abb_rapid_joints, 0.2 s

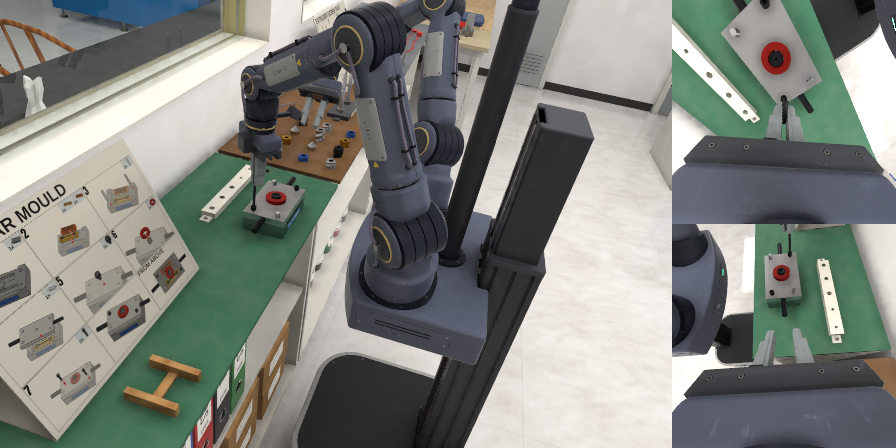R joints 42 16 21 102 18 73 61, 393 -253 167, 0 71 -71, 100 0 0, 25. L joints -44 33 -18 100 -10 59 83, 419 37 133, 0 0 -100, -77 64 0, 6. Torso joints 509. Base. Camera 45 984 724, 16 -81 -56, -95 -27 13
T_ROB_R: MoveAbsJ [42.0,16.0,20.5,102.2,18.2,73.0,61.2], vmax, fine, tool0;
T_ROB_R: g_MoveTo 24.9;
T_ROB_L: MoveAbsJ [-43.5,32.5,-18.3,99.6,-9.7,58.8,83.4], vmax, fine, tool0;
T_ROB_L: g_MoveTo 5.6;
Set_torso [508.7];
Set_base [0.0,0.0,0.0];

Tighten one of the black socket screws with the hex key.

T_ROB_R: MoveAbsJ [42.0,16.0,20.5,102.2,18.2,73.1,61.2], vmax, fine, tool0;
T_ROB_L: MoveAbsJ [-38.4,31.4,-11.7,100.1,-13.4,59.2,59.4], vmax, fine, tool0;
T_ROB_L: g_MoveTo 0.0;
Set_base [0.0,0.1,0.0];
